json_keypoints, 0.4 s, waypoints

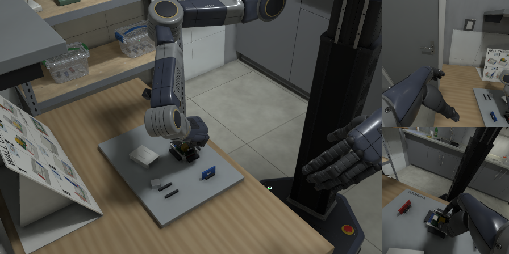R 435 -216 876, -10 -36 -93, -97 25 1, 11, tips 15 28 124, 15 65 125, 7 43 73, -10 40 66, -21 39 59. L 516 184 1121, 12 -65 -75, -99 -10 -7, 96, tips 15 12 123, 21 -106 124, 4 -106 125, -13 -107 122, -28 -104 102. Base. Camera 1041 339 1605, -58 -51 -64, -64 77 -3
{"right": {"points": [446.9, -173.5, 987.0, 449.9, -220.2, 875.5, 420.3, -212.7, 875.7], "thumb": [15.4, 28.4, 124.1], "index": [15.2, 65.0, 125.1], "middle": [6.6, 42.9, 73.0], "ring": [-9.9, 40.3, 65.9], "little": [-21.3, 38.6, 59.1]}, "left": {"points": [502.3, 261.9, 1211.6, 458.8, 178.3, 1117.4, 573.9, 189.6, 1125.6], "thumb": [15.0, 12.0, 123.1], "index": [21.1, -105.6, 124.2], "middle": [4.0, -106.2, 125.3], "ring": [-12.6, -106.9, 121.5], "little": [-28.1, -104.4, 102.2]}, "base": [0.0, 0.0, 0.000]}

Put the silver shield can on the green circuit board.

{"right": {"points": [449.7, -173.3, 992.6, 457.4, -222.2, 881.0, 414.6, -209.2, 881.4], "thumb": [15.4, 19.4, 124.0], "index": [15.2, 75.0, 125.1], "middle": [6.5, 43.2, 73.6], "ring": [-10.0, 40.8, 65.5], "little": [-20.9, 38.7, 59.0]}, "left": {"points": [502.1, 261.9, 1211.8, 458.7, 178.4, 1117.4, 573.9, 189.7, 1125.8]}, "base": [-0.2, 0.2, 0.000]}
